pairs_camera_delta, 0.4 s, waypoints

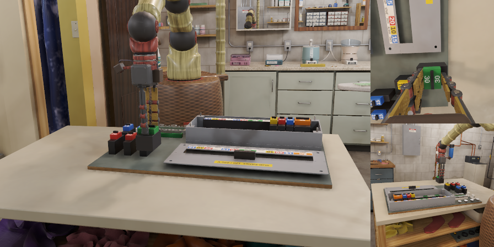R -107 6 1122, 3 97 24, -26 24 -93, 39. Camera 410, -3 -97 -25

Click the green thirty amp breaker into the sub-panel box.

position x=+117 y=-61 z=+65 rotation rx=+0.5 ry=+0.0 rz=+0.0 grip=-9
